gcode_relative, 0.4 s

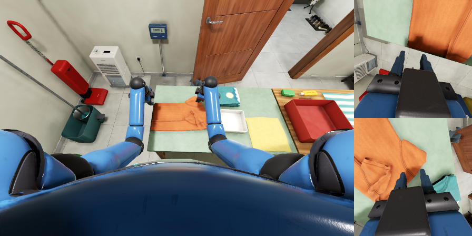R 605 -156 930, 28 9 -96, 92 -31 24, 38. L 581 178 932, 22 -12 -97, -98 -1 -22, 43. Base. Head 0 63. Camera 93 0 1624, 45 0 -89, 0 -100 0

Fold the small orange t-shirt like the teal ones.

T1 G91 G1 X5.1 Y-4.7 Z11.3 A-0.6 B-2.2 C7.6 S38.4
T2 G91 G1 X9.8 Y-4.5 Z6.2 A0.3 B-1.5 C0.0 S43.0
